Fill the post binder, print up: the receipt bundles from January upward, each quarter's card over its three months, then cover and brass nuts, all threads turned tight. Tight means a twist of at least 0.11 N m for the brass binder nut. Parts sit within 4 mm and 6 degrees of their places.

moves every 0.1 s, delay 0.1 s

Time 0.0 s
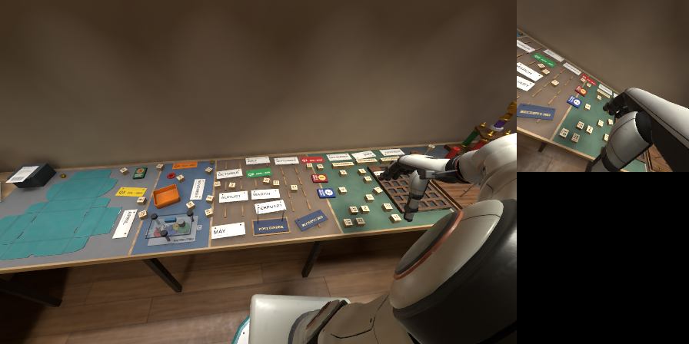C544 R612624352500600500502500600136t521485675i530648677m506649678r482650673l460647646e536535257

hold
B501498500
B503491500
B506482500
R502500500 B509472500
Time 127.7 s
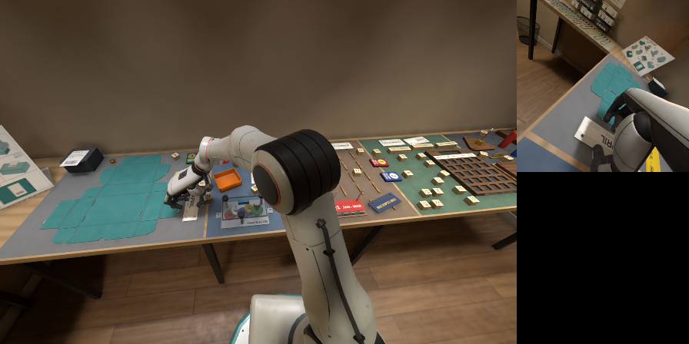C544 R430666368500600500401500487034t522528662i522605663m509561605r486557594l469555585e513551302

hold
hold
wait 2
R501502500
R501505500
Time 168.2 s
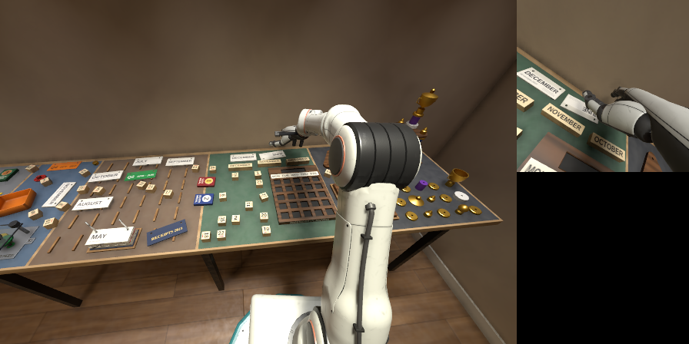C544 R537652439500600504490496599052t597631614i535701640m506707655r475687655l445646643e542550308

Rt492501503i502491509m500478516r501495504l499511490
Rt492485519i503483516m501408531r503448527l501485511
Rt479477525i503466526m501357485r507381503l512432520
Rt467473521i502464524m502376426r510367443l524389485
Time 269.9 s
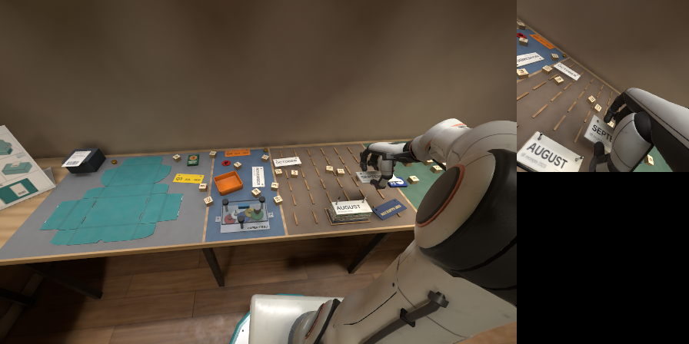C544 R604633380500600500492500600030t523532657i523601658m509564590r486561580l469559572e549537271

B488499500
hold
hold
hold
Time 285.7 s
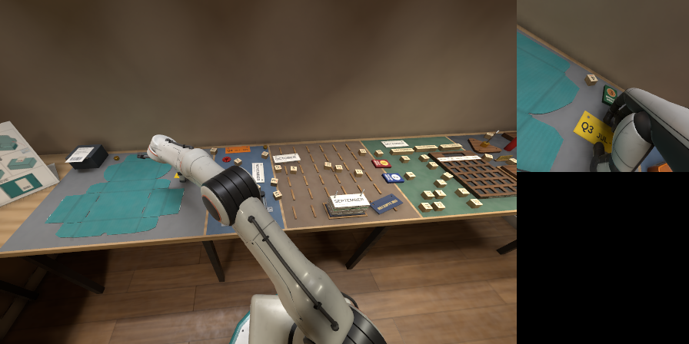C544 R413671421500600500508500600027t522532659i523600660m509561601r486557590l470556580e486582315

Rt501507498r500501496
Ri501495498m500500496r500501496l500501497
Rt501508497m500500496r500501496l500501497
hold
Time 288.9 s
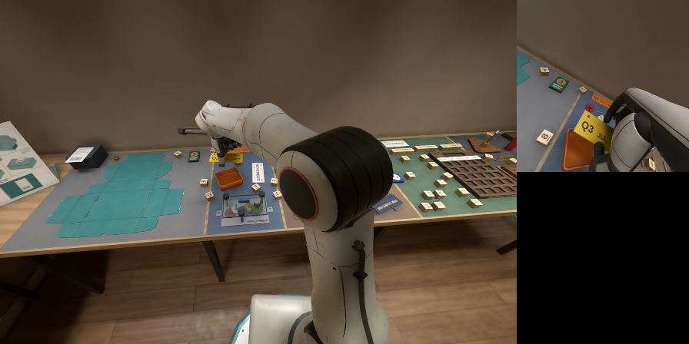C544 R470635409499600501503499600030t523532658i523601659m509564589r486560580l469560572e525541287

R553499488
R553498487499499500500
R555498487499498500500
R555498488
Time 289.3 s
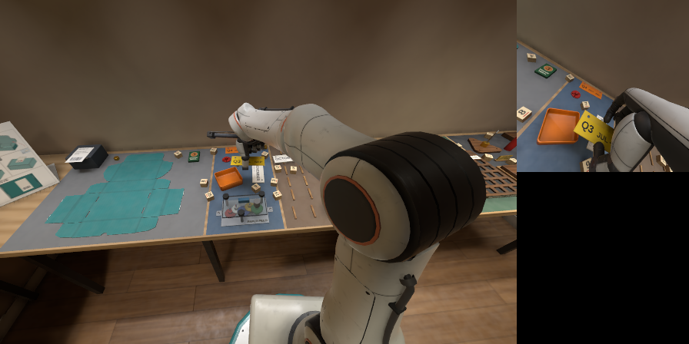C544 R496635403499600500501500600030t523532658i523601659m509564589r486560580l469560572e534537277

R554498488500499499500
R554498488
R554499488500499499500
R555499488
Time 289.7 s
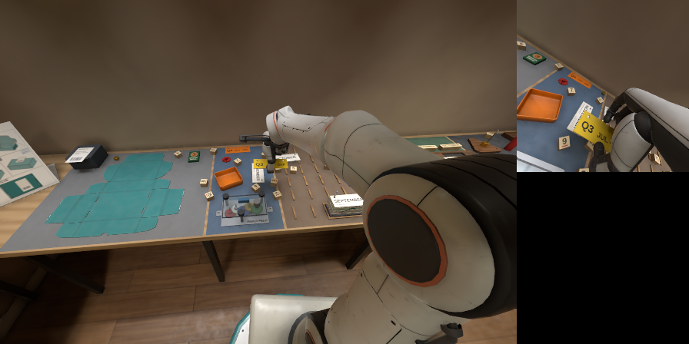C544 R516634399499600501499499600030t523532658i523601659m509564589r486560580l469560572e539536268

R555499488499499499500
R552499488499499499500
R553499488500499499500
R553498488500499499500
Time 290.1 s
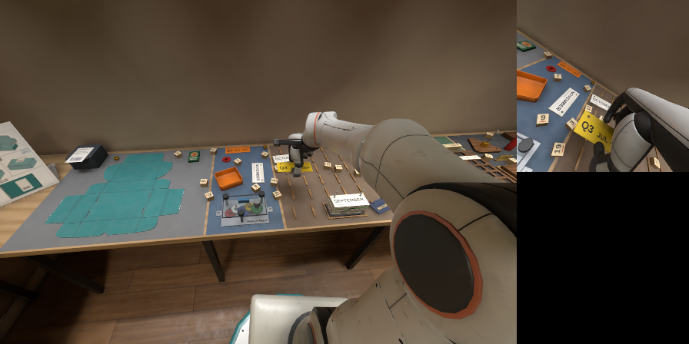C544 R540634394499600500498500600030t523532658i523601659m509564589r486560580l469560572e540535263

R554499488499499499500
R554499489499498499500
R553499489
R553499488
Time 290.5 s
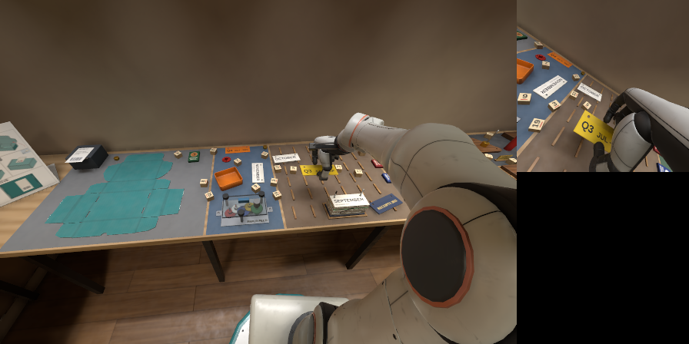C544 R564633390499600500495499600030t523532658i523601659m509564589r486560580l469560572e541535263

R553499488500499499500
R552499489500498499500
R551500489
R549499489499499499500
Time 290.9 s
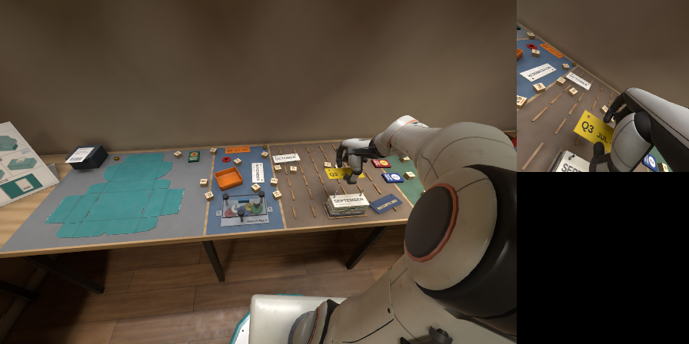C544 R587633385499600501493499600030t523532658i523601659m509564589r486560580l469560572e545536268

R540499491
R529500493
R517500495
R508499498
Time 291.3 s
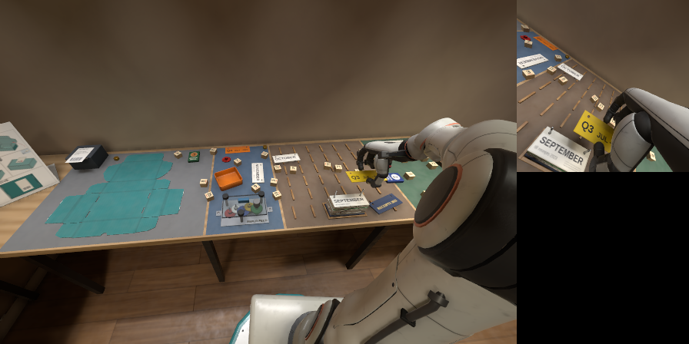C544 R603633381499600500492500600030t523532658i523601659m509564589r486560580l469560572e550537272

hold
R499499500500499499500
hold
R499499499500500499500
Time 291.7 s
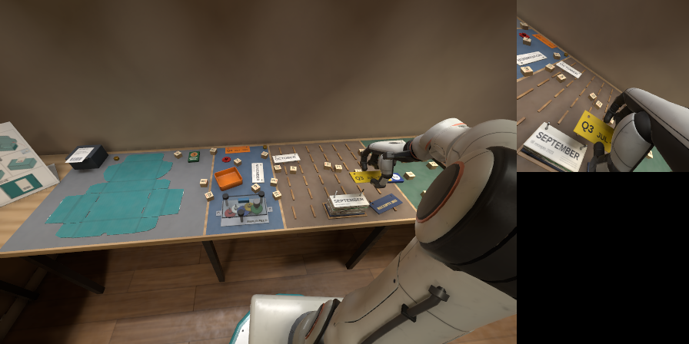C544 R604633381499600500492500600030t523532658i523601659m509564589r486560580l469560572e550537272

hold
hold
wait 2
R499500500
hold
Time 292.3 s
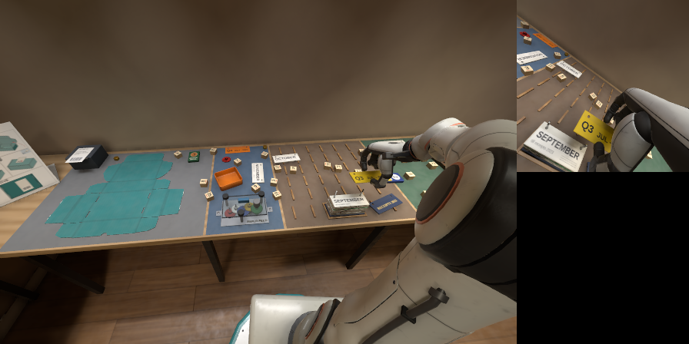C544 R604633381500600500492500600030t523532658i523601659m509564589r486560580l469560572e550537272

R499500500
hold
hold
R495505495
R490510490
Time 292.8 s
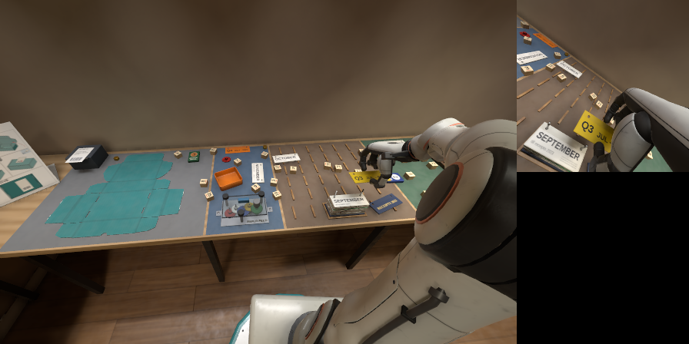C544 R603634380500600500492500600030t523532658i523601659m509564589r486560580l469560572e549537271

R486515486501501500500
R484517483
R485514484
R487511486500500499500
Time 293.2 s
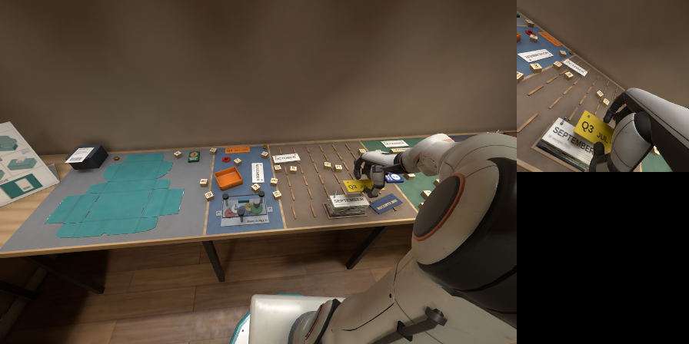C544 R597641374500600501493499600030t523532658i523601659m509564589r486560580l469560572e545536266

R489507488
R490504490
R494502494
hold
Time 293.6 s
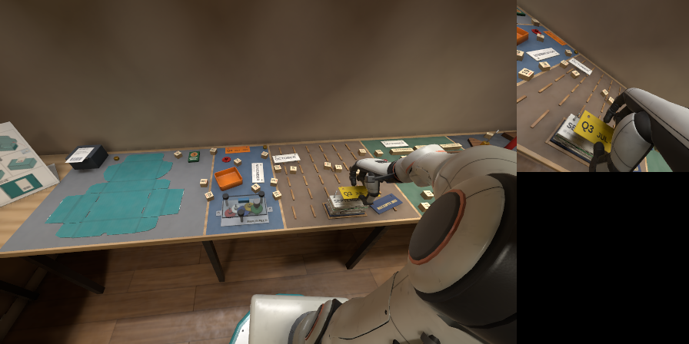C544 R593643370501600501493499600030t523532658i523601659m509564589r486560580l469560572e542535262

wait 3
Rr500501499
hold
hold
R499499500
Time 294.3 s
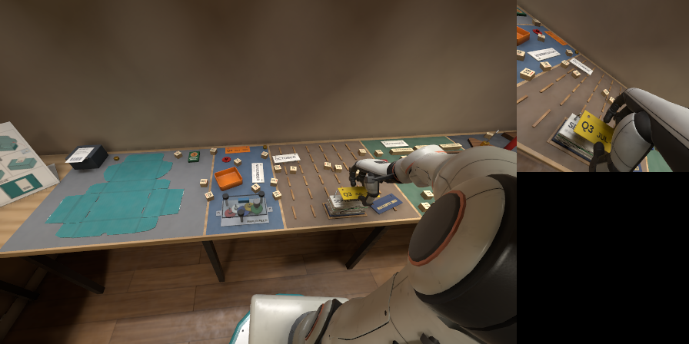C544 R593643370501600501493499600030t523532658i523601659m509564589r486561579l469560572e542535263

R496499499
R494499499
R494499498
R495499499
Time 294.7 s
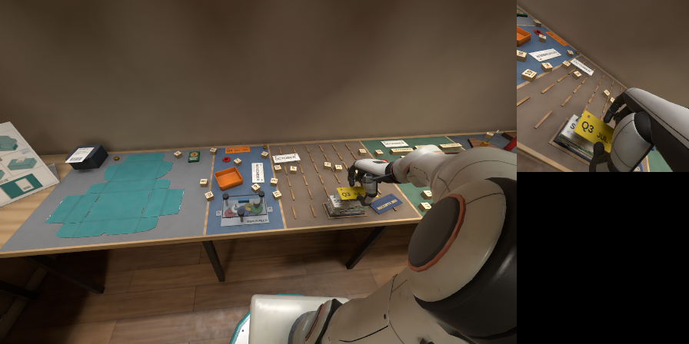C544 R591643370501600501493499600030t523532658i523601659m509564589r486561579l469560572e541535261

R495500499t500508497
R494500499
R494500498
R495500498
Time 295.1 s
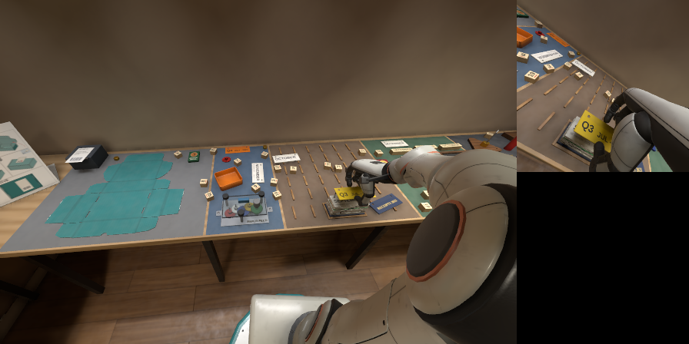C544 R589643369501600501493499600030t523532657i523601659m509564589r486561579l469560572e540535260

R496501500
R498502501
R500503502
R501504502
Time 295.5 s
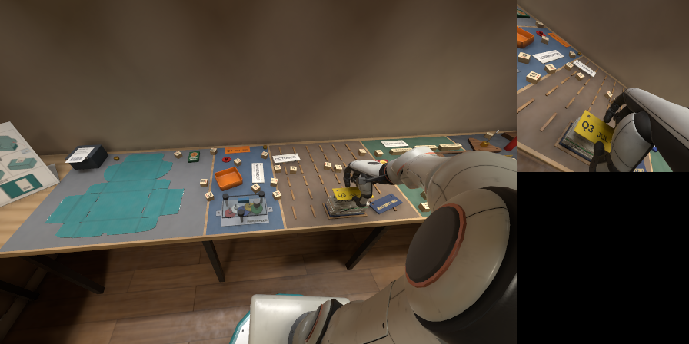C544 R588644370501600501493499600030t523532657i523601659m509564589r486561579l469560572e540535260

R501504501
R500503499
R500503499
R500503499
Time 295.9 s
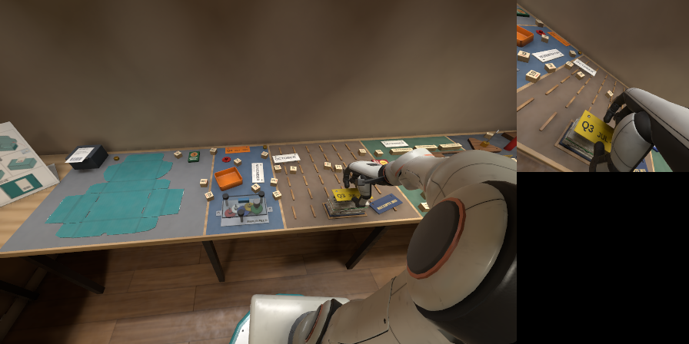C544 R588646370501600501493499600030t523532657i523601659m509564589r486561579l469560572e541535261

R500503500
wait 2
R500499499
hold
R500502499
